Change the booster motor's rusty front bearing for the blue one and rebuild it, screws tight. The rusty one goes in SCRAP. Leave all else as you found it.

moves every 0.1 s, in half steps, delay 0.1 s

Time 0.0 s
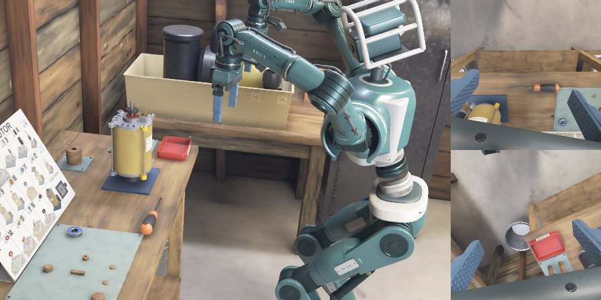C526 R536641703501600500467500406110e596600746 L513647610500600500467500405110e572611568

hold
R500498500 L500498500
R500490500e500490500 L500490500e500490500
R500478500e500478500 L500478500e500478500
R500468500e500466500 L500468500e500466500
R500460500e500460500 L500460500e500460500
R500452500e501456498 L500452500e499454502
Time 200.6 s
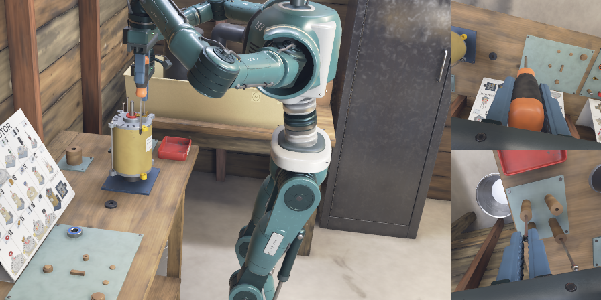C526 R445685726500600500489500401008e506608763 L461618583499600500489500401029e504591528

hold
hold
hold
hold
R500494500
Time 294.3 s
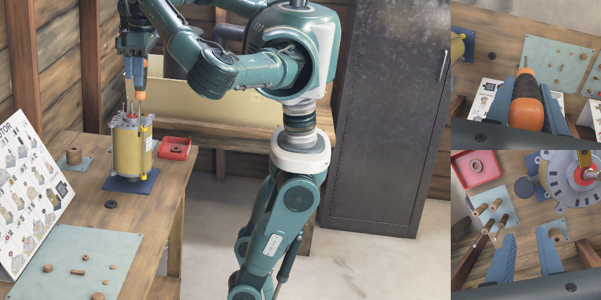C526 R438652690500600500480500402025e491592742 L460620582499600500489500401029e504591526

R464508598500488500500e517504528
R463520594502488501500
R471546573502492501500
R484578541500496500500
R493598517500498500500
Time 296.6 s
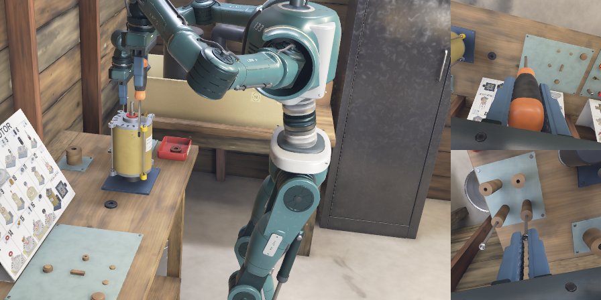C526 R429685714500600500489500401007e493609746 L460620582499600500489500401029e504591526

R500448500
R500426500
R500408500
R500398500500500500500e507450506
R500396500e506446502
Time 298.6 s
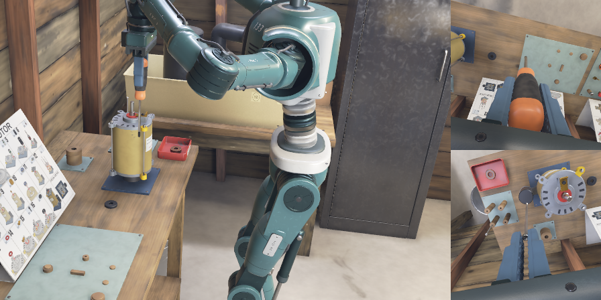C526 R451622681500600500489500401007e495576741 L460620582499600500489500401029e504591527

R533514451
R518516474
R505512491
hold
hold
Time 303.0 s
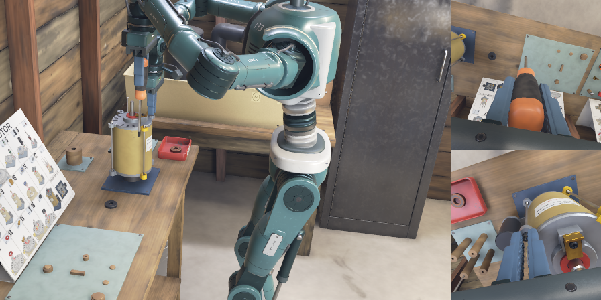C526 R458674670500600500481500402007e487599736 L460620582499600500489500401029e504591526

R500504500500530500500
R500504500500524500500
R500498500
R500494500
hold
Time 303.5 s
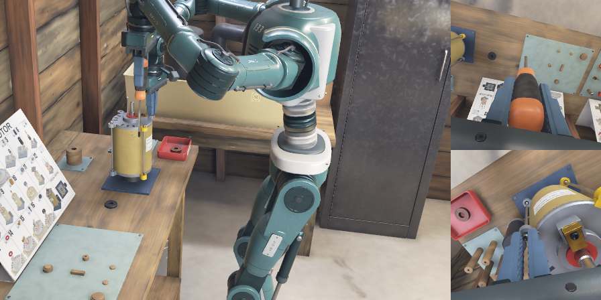C526 R458674670500600500463500407007e487598736 L460620582499600500489500401029e504592527

hold
hold
R500494500500502500518
hold
hold
hold
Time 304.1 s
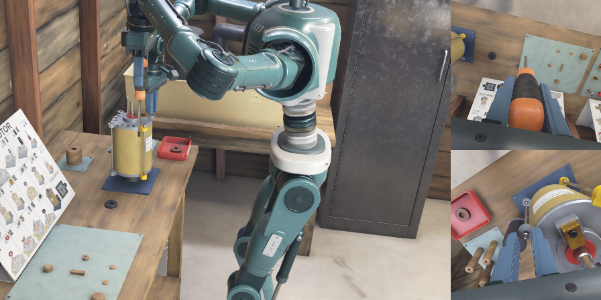C526 R458673670500600500462500408021e487598736 L460619582499600500489500401029e504591527

R500494500
R500482500
R500460500
R502436501
R495418511500498500500
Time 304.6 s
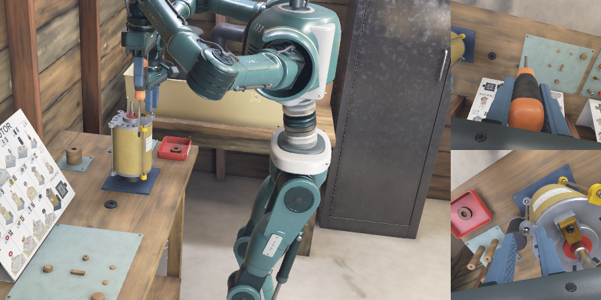C526 R458669670500600500462500408025e488596736 L460620582499600500489500401029e504592527

R485416531500496500500
R474434557500492500500e525470536
R463466579500488500500e527486543
R457490594501488498500e527504545
R455500600501488498500e527510543
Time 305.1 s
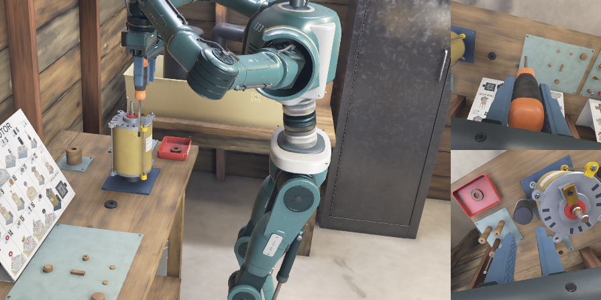C526 R453652681499600500467499406025e493588744 L460619582499600500489500401029e504591527

R453500599500486500500
R454500597500486500500
R456500598502486501500
R456500598502486501500
R456506596500486500500
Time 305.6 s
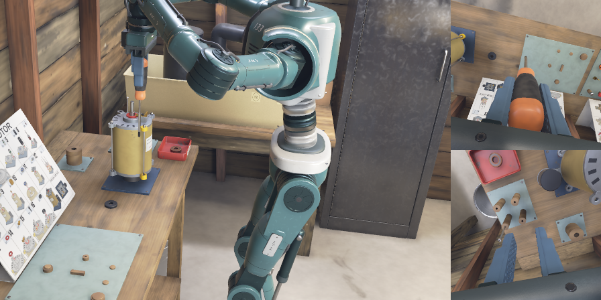C526 R440652707500600500479500402025e499592753 L460620582499600500489500401029e504591526

R457518592500488500500e504512507
R465546573500490500500e498518501
R477578543502494501500
R491598518502496501500
R497600503
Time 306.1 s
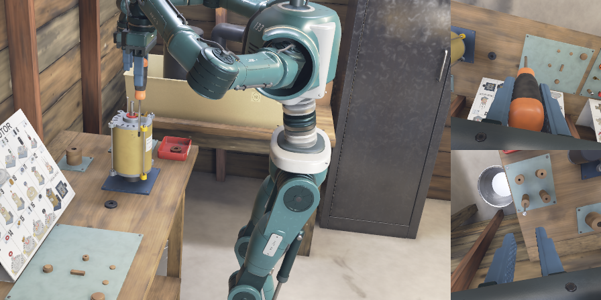C526 R431661727500600500488500401025e499597755 L460619582499600500489500401029e504591526

R500588500
R501572498
R500552500
R501538498e497512495
R500524500
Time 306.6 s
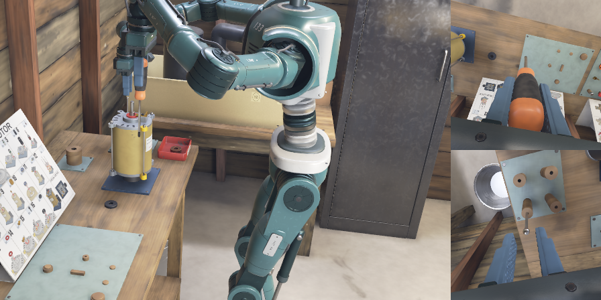C526 R430682728500600500489500401025e498608753 L460620582499600500489500401029e504591526

hold
hold
hold
R500500500500500500475
hold
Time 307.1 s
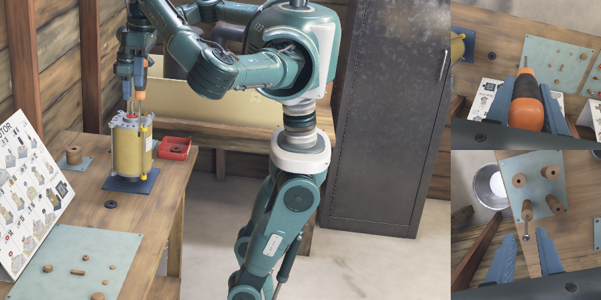C526 R430685728500600500489500401025e497608753 L460620582499600500489500401029e504591527

hold
hold
hold
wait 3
R500488500
R500472500
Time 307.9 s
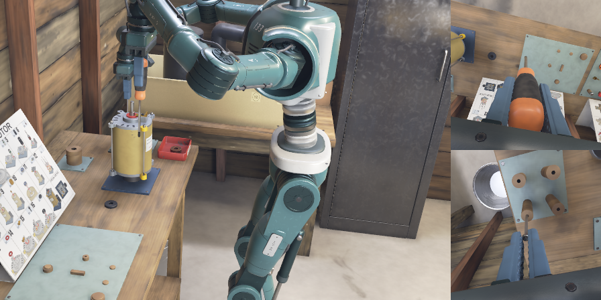C526 R430685728500600500489500401008e497608753 L460620582499600500489500401029e504591527

R500444500
R500422500
R500404500e510456509
R500398500e507450504
R500394500e510450503
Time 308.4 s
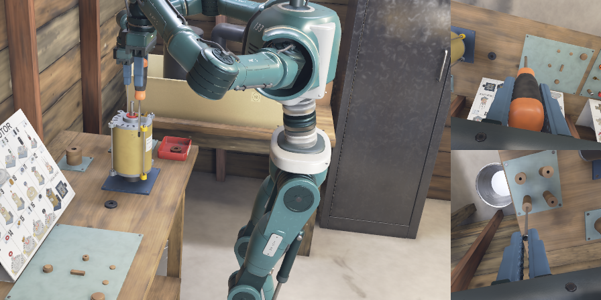C526 R430669728500600500489500401008e499601755 L460620582499600500489500401029e504591527

R500394500e508456500
R500392500e505454495
R501394498e503454490
R500394494e502456486
R499398487e497458481
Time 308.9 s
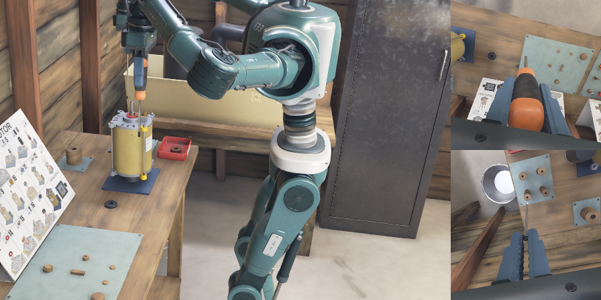C526 R430641728500600500489500401008e500589754 L460620582499600500489500401029e504591526

R503416461e491462473
R503438430e483468464
R503468407e480478461
R504488397
R505500393
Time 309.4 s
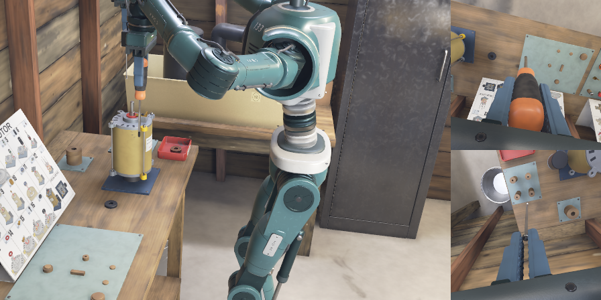C526 R431622715500600500490500401008e497580747 L460619582499600500489500401029e504591527

R505502393
R505502393499502502500e474490445
R505502393e477490442
R505504402e477494442
R504508414e480500446
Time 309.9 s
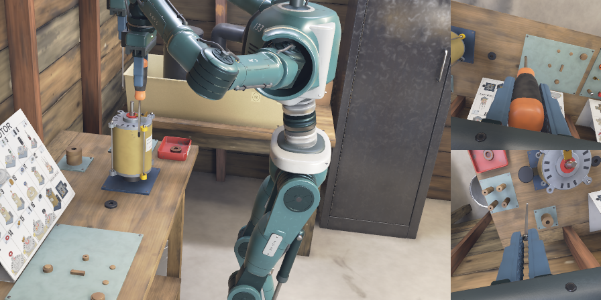C526 R433622687500600501489500401008e491578733 L460620582499600500489500401029e504591527

R502514442
R502516469
R501510490
R501504496
hold
